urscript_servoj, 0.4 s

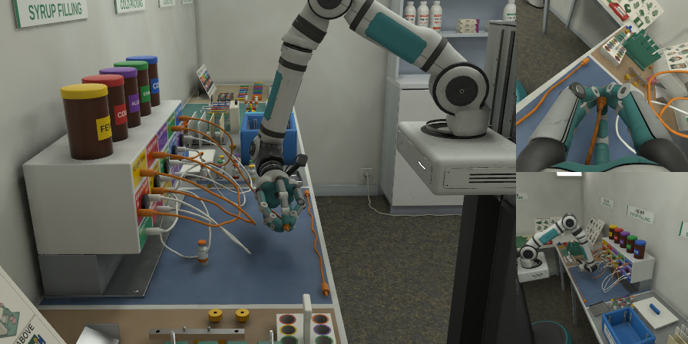R joints 11 49 114 63 74 -56, 462 143 891, -16 91 -39, 96 5 -27, 9, tips 0 -12 145, 11 -4 145, 8 10 146, -7 11 146, -11 -4 146. Torso joints 697. Base. Camera 496 1192 1375, 2 -94 -33, -100 -2 -2
servoj([0.1915, 0.8560, 1.9865, 1.1065, 1.2896, -0.9848])
rq_move(240)
set_thumb([0.000, -0.012, 0.145])
set_index([0.011, -0.004, 0.145])
set_middle([0.008, 0.010, 0.146])
set_ring([-0.007, 0.011, 0.146])
set_little([-0.011, -0.004, 0.146])
set_torso([0.697])
set_base([0.000, 0.000, 0.0000])

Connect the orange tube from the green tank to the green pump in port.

servoj([0.1651, 0.5019, 2.1247, 0.9505, 1.0103, -0.4871])
rq_move(237)
set_thumb([0.000, 0.009, 0.130])
set_index([-0.017, 0.004, 0.123])
set_middle([-0.011, -0.016, 0.121])
set_ring([0.010, -0.014, 0.124])
set_little([0.017, 0.008, 0.122])
set_base([0.000, 0.000, 0.0002])
